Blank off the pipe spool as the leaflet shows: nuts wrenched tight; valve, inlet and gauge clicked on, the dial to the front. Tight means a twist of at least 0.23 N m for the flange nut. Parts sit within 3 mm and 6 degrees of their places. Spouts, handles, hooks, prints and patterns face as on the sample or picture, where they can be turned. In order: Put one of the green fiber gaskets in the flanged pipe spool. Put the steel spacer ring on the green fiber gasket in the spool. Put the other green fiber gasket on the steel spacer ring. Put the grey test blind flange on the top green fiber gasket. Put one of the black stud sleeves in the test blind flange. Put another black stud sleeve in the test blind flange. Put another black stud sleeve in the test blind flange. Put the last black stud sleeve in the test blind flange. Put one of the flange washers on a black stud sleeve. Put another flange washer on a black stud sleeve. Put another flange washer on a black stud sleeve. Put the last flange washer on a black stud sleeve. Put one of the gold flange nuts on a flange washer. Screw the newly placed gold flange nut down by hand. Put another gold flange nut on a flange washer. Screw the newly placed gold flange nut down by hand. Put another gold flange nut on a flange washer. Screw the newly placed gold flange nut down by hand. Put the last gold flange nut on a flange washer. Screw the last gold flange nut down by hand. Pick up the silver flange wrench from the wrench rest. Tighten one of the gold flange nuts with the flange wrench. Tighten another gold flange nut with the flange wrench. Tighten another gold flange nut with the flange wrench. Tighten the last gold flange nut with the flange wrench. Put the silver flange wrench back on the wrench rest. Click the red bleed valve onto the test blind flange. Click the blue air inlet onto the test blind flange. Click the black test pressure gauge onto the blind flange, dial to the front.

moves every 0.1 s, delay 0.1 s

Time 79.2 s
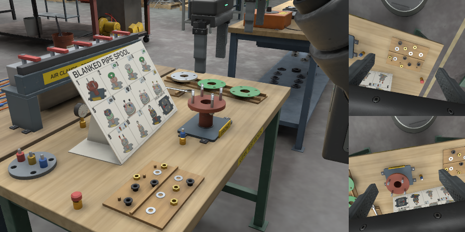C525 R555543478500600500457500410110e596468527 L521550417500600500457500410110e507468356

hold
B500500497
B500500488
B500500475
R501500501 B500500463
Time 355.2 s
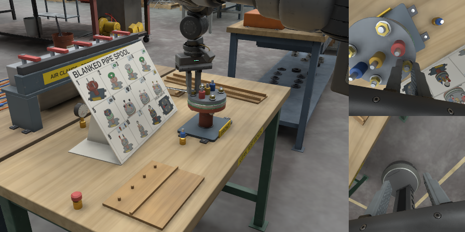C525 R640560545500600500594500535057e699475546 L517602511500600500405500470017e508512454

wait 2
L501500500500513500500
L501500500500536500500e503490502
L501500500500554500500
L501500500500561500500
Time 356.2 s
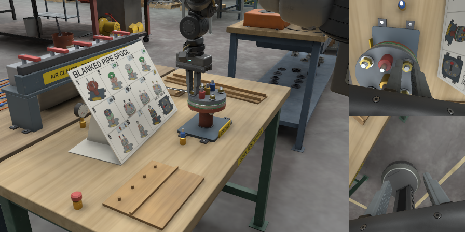C525 R640560545500600500594500535057e699475546 L517602511500600500429500570016e510504456

L501500500500561500500e500499500
L501500500500561500500e498503499
L501500500500561500500e499500499
L501500500500561499500e499500499
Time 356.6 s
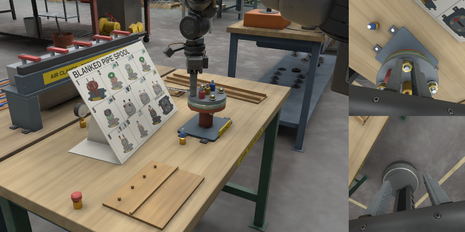C525 R640560545500600500594500535057e699475546 L517602511500600500509500600016e511503456

L501500500500561499500e499500499
L501500500500561500500e499500499
L501500500500562500500e500500500
L501500500500562500500e500500500
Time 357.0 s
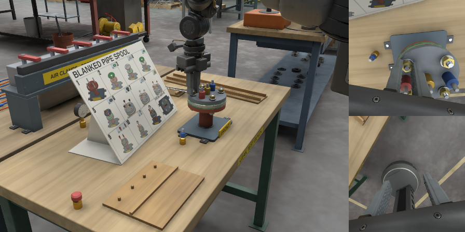C525 R640560545500600500594500535057e699475546 L517602511500600500582500558016e511503456

L501500500500561499500e499500499
L501500500500561499500e499500499
L501500500500561499500e501497500
L501500500500561500500e500500500
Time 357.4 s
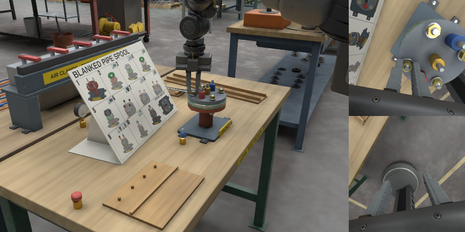C525 R640560545500600500594500535057e699475546 L517602511500600500596500474016e511503456

L501500500500561500500e498503499
L501500500500560499500e498503499
L501500500500561499500e500500500
L501500500500562500500
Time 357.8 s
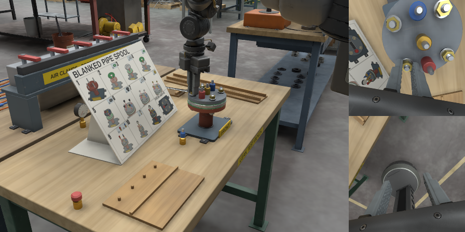C525 R640560545500600500594500535057e699475546 L517602511500600500543500410016e511503456

L501500500500548500500
L501500500500524500500
hold
hold
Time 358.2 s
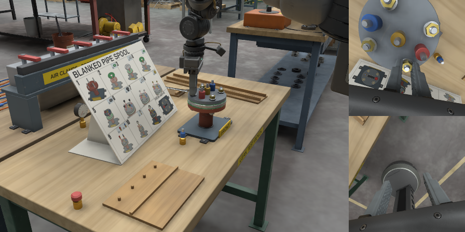C525 R640560545500600500594500535057e699475546 L517602511500600500479500402016e512500457

L501500500500500500510
L501500500500500500507
hold
hold
